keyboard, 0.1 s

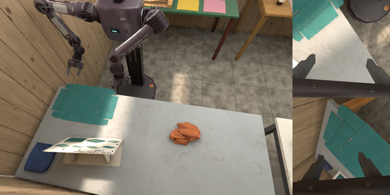R -637 1070 804, -39 71 -59, 70 64 31, 72. L -191 954 598, 1 100 0, 79 0 62, 110. Base. Camera 1231, -2 88 47, 100 3 0

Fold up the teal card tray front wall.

R> d3 f9 w3 k1 q2 j2 x3 L> d7 f5 s3 q3
